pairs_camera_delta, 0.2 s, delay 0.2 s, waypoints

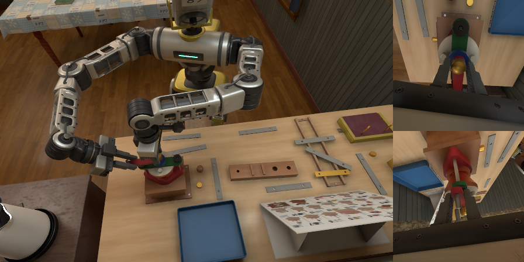R -208 103 687, 73 31 61, -14 -81 57, 22. L -126 79 676, 4 57 82, -4 82 -57, 31. Base. Camera 827, -4 -57 -82

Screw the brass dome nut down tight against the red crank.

R: position x=+0 y=+0 z=+0 rotation rx=+0.2 ry=+0.3 rz=+0.8 | L: position x=+0 y=+0 z=+0 rotation rx=-0.1 ry=-1.8 rz=-2.6 grip=-31 | base forward=+0 left=+0 turn_left=+0.0
